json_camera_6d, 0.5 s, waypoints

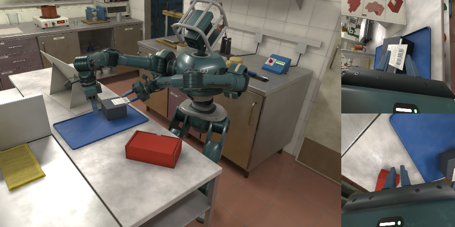R -328 -15 1148, 10 88 46, -32 -40 86, 14. L -245 -84 1459, -88 39 29, 48 59 65, 40. Base. Camera 751, 3 -87 -50
{"right": {"position": [-0.328, -0.015, 1.148], "rotation": [-0.941, 0.233, -0.244, -0.322, -0.404, 0.856], "gripper": 0.014}, "left": {"position": [-0.245, -0.084, 1.459], "rotation": [-0.083, -0.709, 0.700, 0.475, 0.589, 0.654], "gripper": 0.040}, "base": [0.000, 0.000, 0.000]}

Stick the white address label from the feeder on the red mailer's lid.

{"right": {"position": [-0.328, -0.016, 1.148], "rotation": [-0.941, 0.233, -0.244, -0.322, -0.404, 0.856], "gripper": 0.014}, "left": {"position": [-0.246, -0.084, 1.459], "rotation": [-0.083, -0.709, 0.701, 0.473, 0.591, 0.653], "gripper": 0.000}, "base": [0.000, 0.000, 0.000]}
